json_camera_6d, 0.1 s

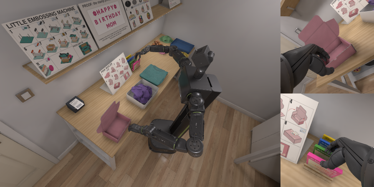R -43 -429 1647, -29 80 53, -84 -48 26, 30, tips 13 18 104, 17 61 106, 3 61 106, -10 61 102, -23 63 92. L -54 295 1072, -30 52 80, 83 56 -6, 30, tips 12 -18 104, 18 -61 105, 3 -61 105, -11 -61 102, -23 -63 92. Base. Camera 1169, 12 -63 -77
{"right": {"position": [-0.043, -0.429, 1.647], "rotation": [-0.459, 0.367, -0.809, -0.839, -0.478, 0.260], "gripper": 0.030, "thumb": [0.013, 0.018, 0.104], "index": [0.017, 0.061, 0.106], "middle": [0.003, 0.061, 0.106], "ring": [-0.010, 0.061, 0.102], "little": [-0.023, 0.063, 0.092]}, "left": {"position": [-0.054, 0.295, 1.072], "rotation": [0.473, -0.645, 0.600, 0.829, 0.556, -0.056], "gripper": 0.030, "thumb": [0.012, -0.018, 0.104], "index": [0.018, -0.061, 0.105], "middle": [0.003, -0.061, 0.105], "ring": [-0.011, -0.061, 0.102], "little": [-0.023, -0.063, 0.092]}, "base": [0.000, 0.000, 0.000]}

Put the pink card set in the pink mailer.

{"right": {"position": [-0.045, -0.420, 1.669], "rotation": [-0.464, 0.355, -0.811, -0.835, -0.482, 0.266], "gripper": 0.030, "thumb": [0.013, 0.018, 0.104], "index": [0.017, 0.061, 0.106], "middle": [0.003, 0.061, 0.106], "ring": [-0.010, 0.061, 0.102], "little": [-0.023, 0.063, 0.092]}, "left": {"position": [-0.054, 0.294, 1.072], "rotation": [0.473, -0.645, 0.600, 0.829, 0.556, -0.055], "gripper": 0.031, "thumb": [0.012, -0.018, 0.104], "index": [0.018, -0.061, 0.105], "middle": [0.003, -0.060, 0.106], "ring": [-0.011, -0.061, 0.102], "little": [-0.023, -0.063, 0.092]}, "base": [0.000, 0.000, 0.000]}
